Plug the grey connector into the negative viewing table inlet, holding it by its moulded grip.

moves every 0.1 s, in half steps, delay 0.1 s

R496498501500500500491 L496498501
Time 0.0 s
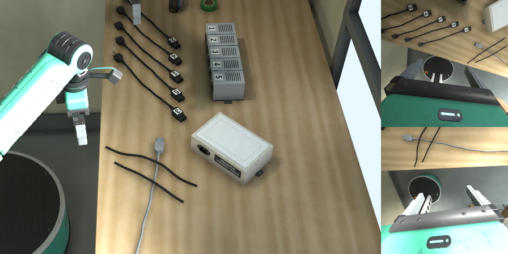C547 R446770505501600500521500402110e389743437 L469773615499600500521500402110e419730693

R499500503500504500500
R499502504499510498487
R505504507497520499500e512498504
R508510510497534499490e517498507
R511516513495550498500
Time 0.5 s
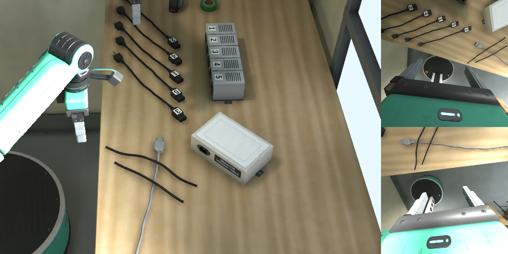C547 R447771506501600499507499400082e390743437 L469773615499600500521501402110e419730693

R514520516494564496491
R518524521494576496500
R521528522494584496491
R522530522494590496500e531464523
R522530522494590494490e529462522
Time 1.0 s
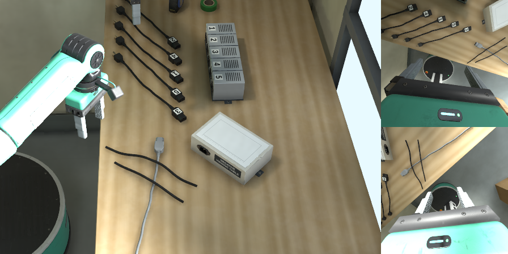C547 R452778510502600493449495414064e395739440 L469773615499600500521501402110e419730693

R521528522494590494500e539476527
R521528522494590494500
R521530522494592494500
R521530524494592494500
R521528524492590496500
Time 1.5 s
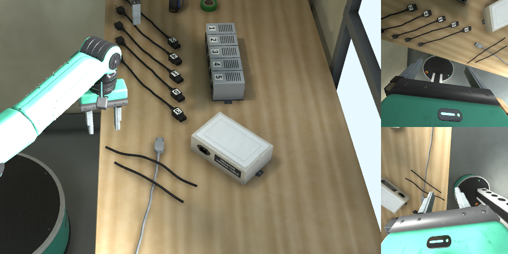C547 R458786515498599487402495479054e404733446 L469773615499600500521501402110e419730693

R521528524494590496500e545496531
R519530525494590496500e542498530
R519530525494590496500e538492529
R520528527496590499500e540504529
R518530528498590505500e538518523
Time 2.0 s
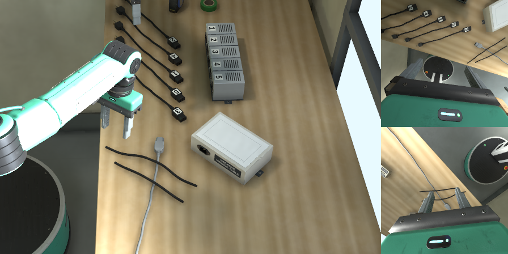C547 R465795523488599488422499563054e416730455 L469773615499600500521501402110e419730693

R519530529500592506500e533514522
R521528529500592506500e526504520
R519528529500590506500e520504516
R519530529500590506500e521520512
R521530531500590506500e517528505
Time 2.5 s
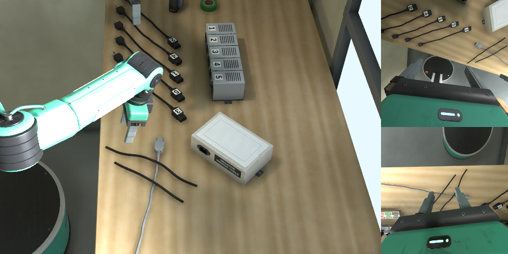C547 R470802529478597501485495599054e421733458 L469773615499600500521500402110e419730693

R523530530502590506500
R523530530502590506500
R523528530500590506500
R526528531500590506500
R525530529500590506500
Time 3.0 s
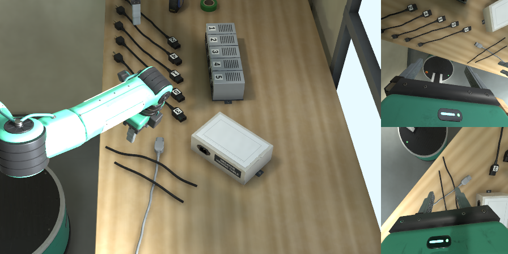C547 R477811537481596520562496579054e424738459 L469773615499600500521501402110e419730693

R524532527500588506500e507518502
R522532526502584506500
R522538526503570503500
R523546530503556503500
R521546531503542501500
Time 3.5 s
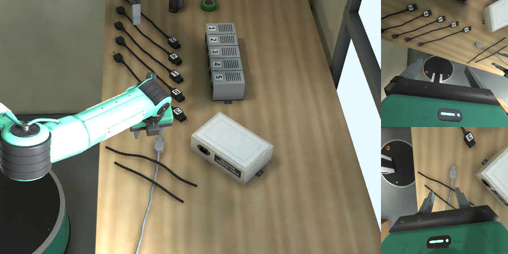C547 R484822545495595532599500515054e427742461 L469773615499600500521501402110e419730693

R515540524502534499500
R508528516501524497500
R503516509502514499500
R502506506500508500500
R499502504
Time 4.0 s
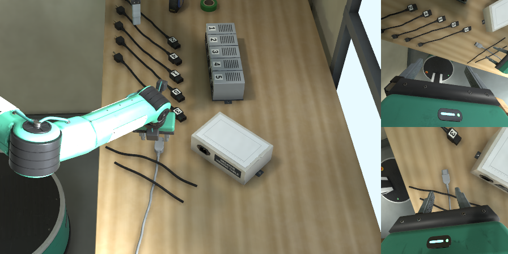C547 R487829548501594533600500495054e430743463 L469773615499600500521501402110e419730693

hold
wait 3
R498498501
R496496501
hold
hold
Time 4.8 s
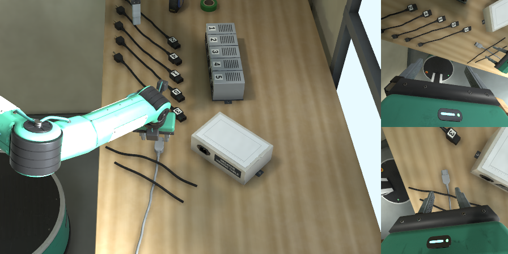C547 R487829549502594533600500495054e430743463 L469773615499600500521500402110e419730693

hold
R498502505
R499510509
R501522515500498500500
R504534518
R506544523
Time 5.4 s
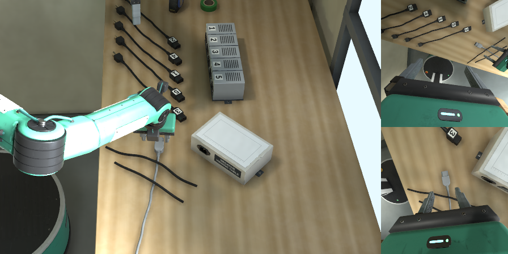C547 R488832551501594533600500496054e431744465 L469773615499600500521500402110e419730693

R505550528499498498500
R503550527
R499546522e526518531
R499540515e519512525
R498532513
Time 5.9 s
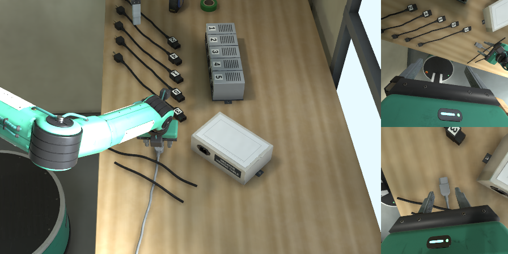C547 R489845557501594533600500497054e438749472 L469773615499600500521501402110e419730693

R497522510
R498512507
hold
hold
R498498501
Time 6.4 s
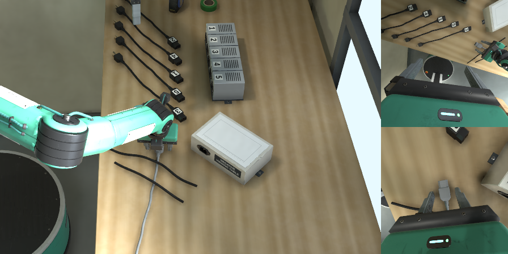C547 R489850558501594533600500496054e440751475 L469773615499600500521500402110e419730692

hold
R498498501500500500460
R498498501500500500460
R498498501500500500460
R496498501500500500473
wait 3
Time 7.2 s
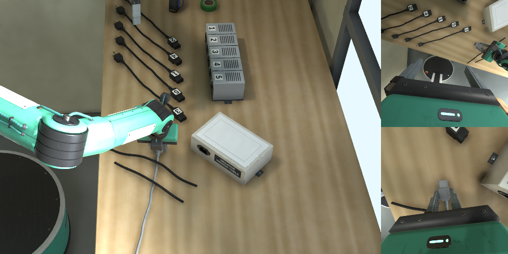C547 R489850558501594533600500496026e440751475 L469773615499600500521500402110e419730692

R502496499500506500500
R509494495500514500500
R519494487500524500500
R529494481500532500500
R538494474500538500500
R544494470499540498500
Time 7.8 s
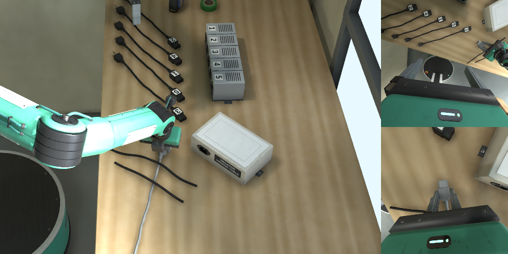C547 R493850556506594533598500481026e439750474 L469773615499600500521500402110e419730692

R549494466499540498500
R551488465499540498500
R549478466498536501500
R546466469498532501500
R538470474500526500500
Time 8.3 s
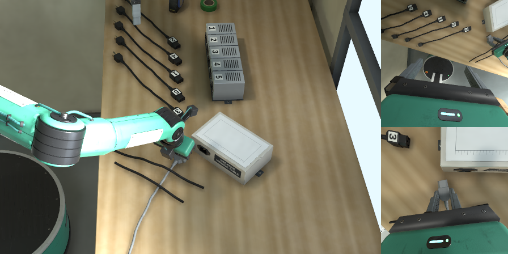C547 R506848547517594529586500448026e439748474 L469773615499600500521501402110e419730693

R529480479499520498500
R519490487499512498500
R513494495500508500500e509496514
R507498502
R504496505
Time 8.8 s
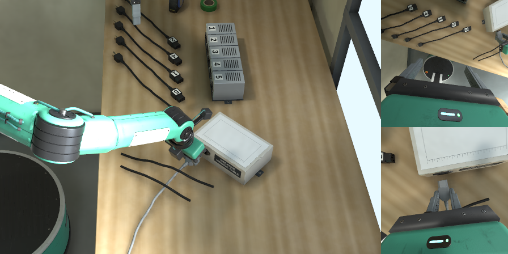C547 R514844542522594526576500435026e439746475 L469773615499600500521501402110e419730693

R499498504
hold
hold
hold
hold
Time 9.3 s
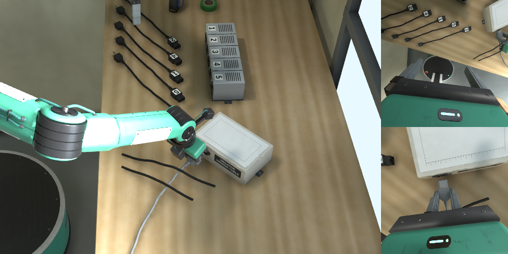C547 R514844543522594526576500435026e440746476 L469773615499600500521501402110e419730693

R501496504498500501500
R505496509496500501500
R508498512
R508498512
R506498511
R506496511
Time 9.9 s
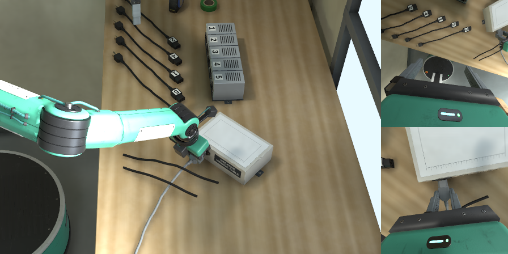C547 R516844545521595524576500435026e442746479 L469773615499600500521500402110e419730693

hold
hold
hold
hold
R505498509
R510498516501500497500
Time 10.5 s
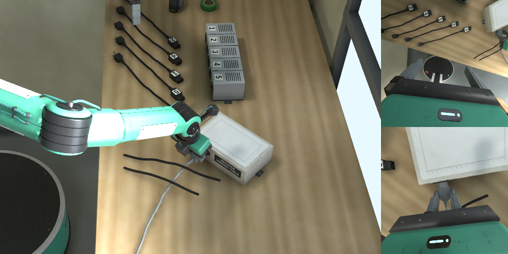C547 R517844545520595524576500435026e442746480 L469773615499600500521501402110e419730693

R514498523
R517498524503500497500
R517498526
R520498527504500494500 L501500504
R521498529
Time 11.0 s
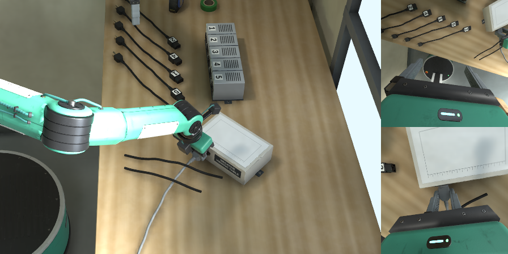C547 R518844547520595525576501435026e444747482 L468772615499600500521501402110e419730692

hold
hold
L499500504
hold
hold
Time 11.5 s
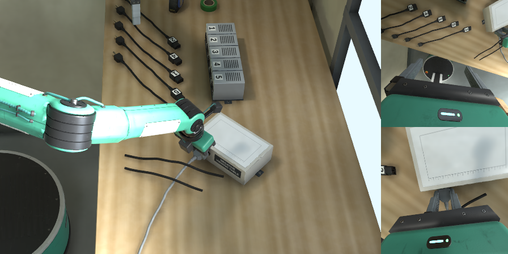C547 R519844548521595524576500435026e445747483 L469772615499600500521501402110e419731693

R507496513503500497500
R502494506501500497500
R496494501
R493494498499500498500
L494496500
R492494496 L493496498
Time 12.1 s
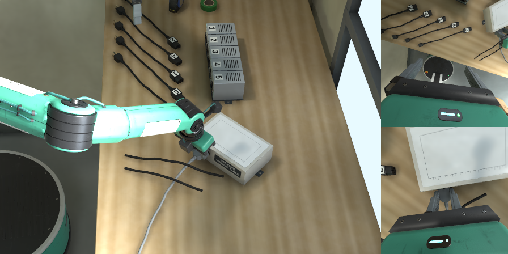C547 R519844548521595524576500435026e444746482 L469773616499600500521500402110e419730693

hold
hold
L496498499
R492494496498500501520
R495494498
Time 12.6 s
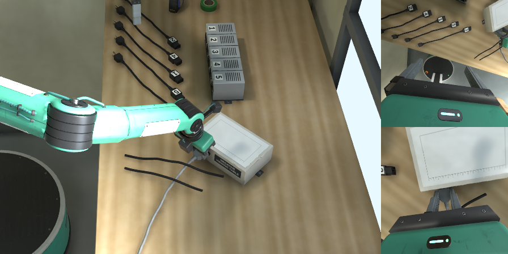C547 R519844548521595524576500435026e444746482 L469773615499600500521500402110e419730692

R496492499
R500494506 L498498505
R500494506
R496484501 L499500504
R492470494500498500500
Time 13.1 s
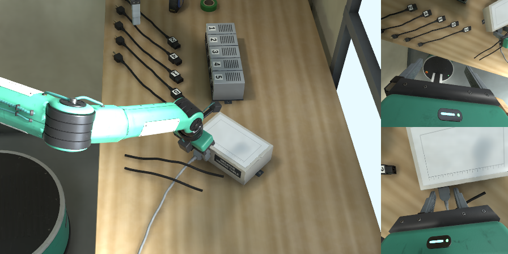C547 R519843548521595523576499435046e444745482 L469773615499600500521500402110e419730693

R483458489500492500500
R476456487497484499500
R473468490493466498500
R475484494490448497500
R475494496489438498500
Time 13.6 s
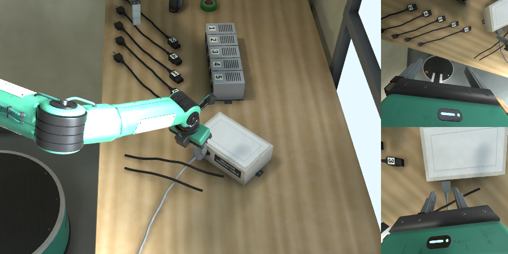C547 R515835545519595524584497445046e440742477 L469773615499600500521501402110e419730692

R473498497489436498500 L499498503
R471498497489436498500
R471500495488436496500e504500505
R471500495486436496500e505498507
R471498495487436498493e505500507
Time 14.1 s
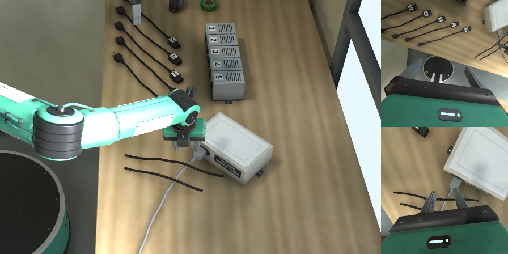C547 R508834544508598521599491505046e439744475 L469773615499600500521500402110e419730693

R473500495489436498500
R473498495489436498500
R473498495488436496500
R473498495488436496500
R475500494489436498500
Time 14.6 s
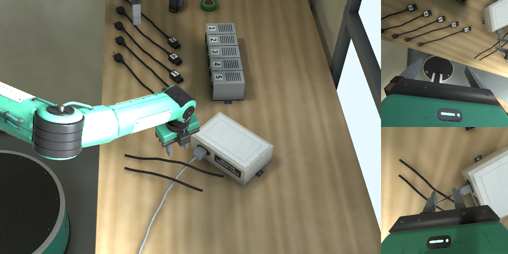C547 R502835542501599512580492560039e439744475 L469773615499600500521501402110e419730693

R477500493489438498500
R477502495489438498500e506494511
R481506494488444496500e504504505
R484518497490460497500e504524501
R486532496496478499500e507534502
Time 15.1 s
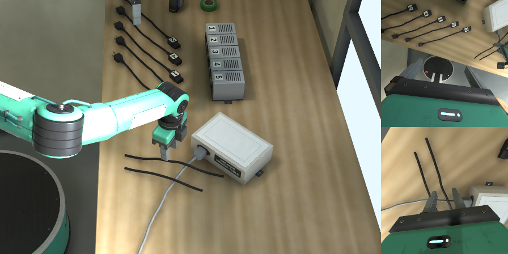C547 R496836540500600501538499593039e439745475 L469773615499600500521500402110e419730692

R491546499
R496550501500498500500
R497544503
R496530501
hold
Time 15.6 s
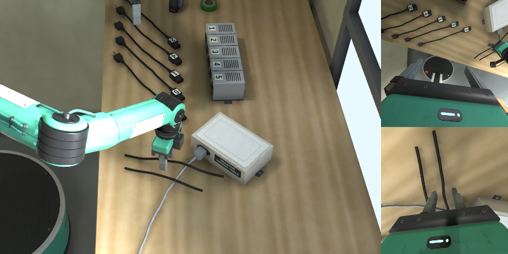C547 R495847540500600500532500595039e441750476 L469773615499600500521501402110e419730692

R498502501
hold
hold
R498496501500500500461
hold
hold
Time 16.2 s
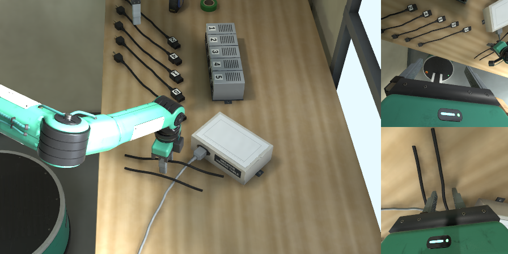C547 R495849540500600500532500595029e441752476 L469773615499600500521500402110e419730693

hold
hold
hold
R496498501
R487496505499502498500
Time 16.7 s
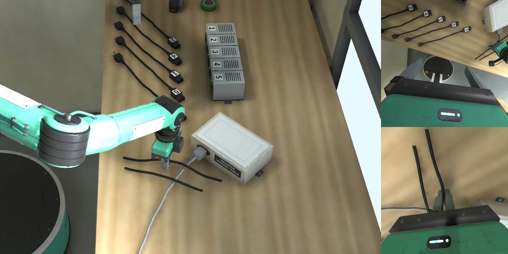C547 R495849540500600500532500595006e441752476 L469773615499600500521500402110e419730693

R475494507499506498500
R462494511500510500500
R451498513500512500500
R448504514500512500500
R451510513500512500500
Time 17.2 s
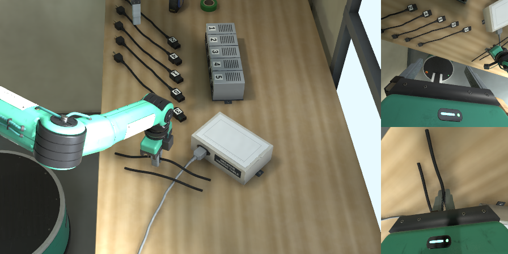C547 R486849543501600500540500592006e439751473 L469773615499600500521500402110e419730693

R461510509501510502500
R473508507
R487502505
R494500502
hold
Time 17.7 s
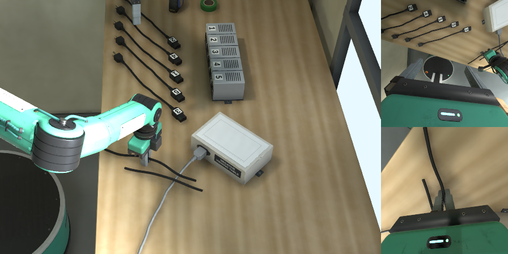C547 R480851544500600501544500590006e438751473 L469773615499600500521500402110e419730692

hold
R498496501497502499524
R498492501
R497484503
R496474501
R498454501
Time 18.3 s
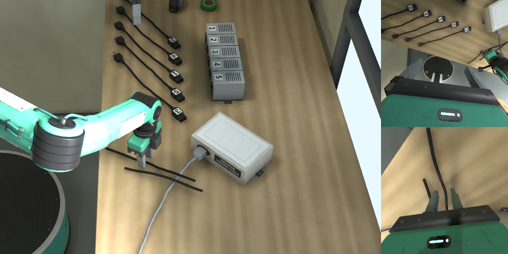C547 R480848544500600500544500590030e438750472 L469773615499600500521500402110e419730692

R498436501
R499420503
R497414503
R499422503
R499438503
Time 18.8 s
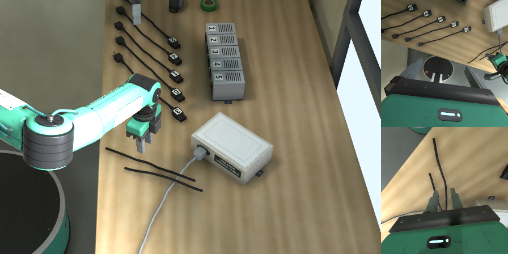C547 R480830544501600500544500590030e434743469 L469773615499600500521500402110e419730693

R498458501
R498474501
R498486501
hold
hold
